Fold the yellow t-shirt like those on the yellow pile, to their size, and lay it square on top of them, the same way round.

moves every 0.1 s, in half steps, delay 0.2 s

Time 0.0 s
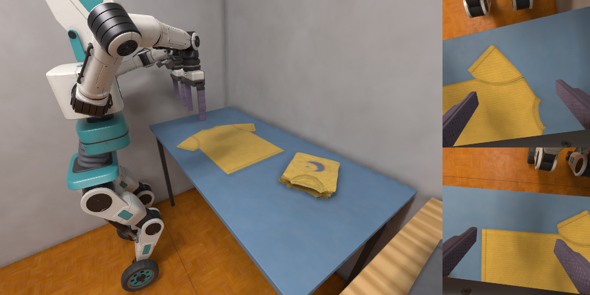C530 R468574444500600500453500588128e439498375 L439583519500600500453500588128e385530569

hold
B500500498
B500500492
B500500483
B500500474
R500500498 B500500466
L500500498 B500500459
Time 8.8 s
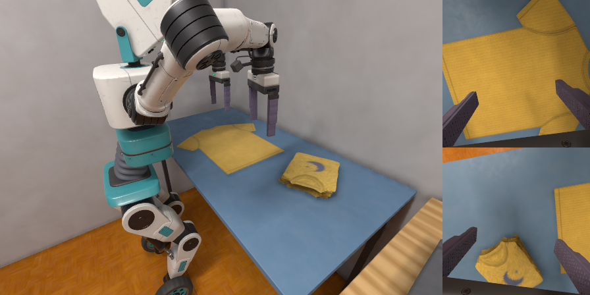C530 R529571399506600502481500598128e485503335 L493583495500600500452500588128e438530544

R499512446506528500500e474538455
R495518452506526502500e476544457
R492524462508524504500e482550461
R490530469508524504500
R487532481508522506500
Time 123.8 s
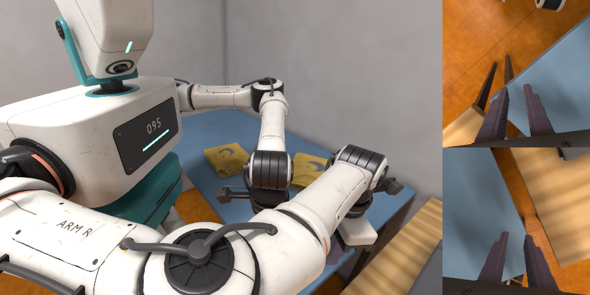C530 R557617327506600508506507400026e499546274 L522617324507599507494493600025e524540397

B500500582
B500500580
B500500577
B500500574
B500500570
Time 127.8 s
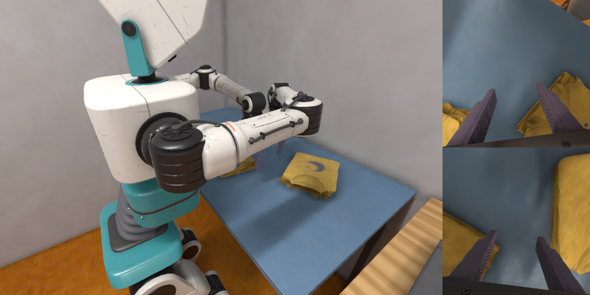C530 R549618441499600508568507427066e542546362 L517617408496600506405495530066e479541467

R491502513498506500500 L474502504496464500500
R491502513498506502500 L476504504496464500500
R489504513498506502500 L476504504498464500500
R487504513498506500500 L478504504498462500500
R489504509498508500500 L477502506498462500500
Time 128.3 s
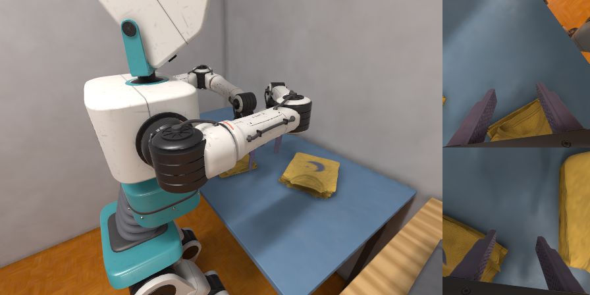C530 R547618445498600506564506423066e538547367 L510618409495600502400495495066e475542472

R489502509498506502500 L477504508498464500500
R489504509498506502500 L479504508498464498500
R487504509500506502500 L481504508498464498500
R487504507498506500500 L483504510498464498500
R487504507498506500500 L483504510500464500500
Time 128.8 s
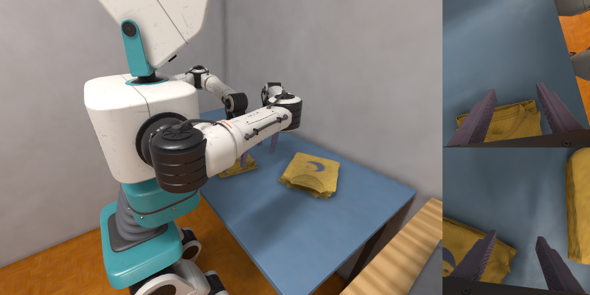C530 R543619448497600504559505420066e535547371 L504619411497600499408496461066e470543477

R485506507498506502500 L483506512500462500500
R486506505498506502500 L485506513498462498500e478496518
R486504505498506502500 L485504513498464498500
R486504505498506500500 L485504515500464498500
R486506503498508500500 L486506517500464498500
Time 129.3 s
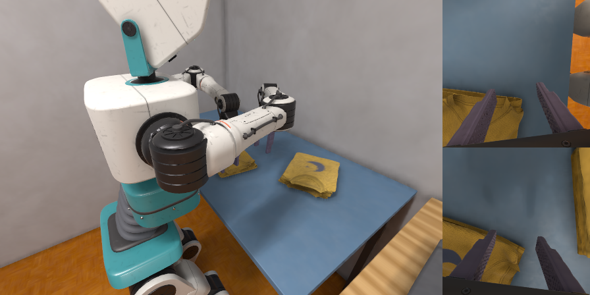C530 R540620449496600502554504416066e532548374 L500620414499600497427497432066e464542482

R484508503498508502500 L488506517498464498500
R484506501498506502500 L488506517498462498500
R484506501498506502500 L488506519500462498500
R484506501498506502500 L490506519500464498500
R482506498498506502500 L490506521500464498500
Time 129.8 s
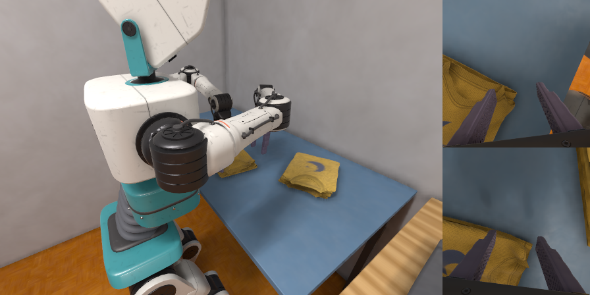C530 R536622450495600500549503413066e530549376 L496622418503600496456498410066e458544486

R482506496498506502500 L490506521502464498500
R482508496498506502500 L492508523502464498500
R482508496498506502500 L494508524500464498500
R482508496498506500500 L494508526500464498500
R482508494498506500500 L496506526502464498500e481496510
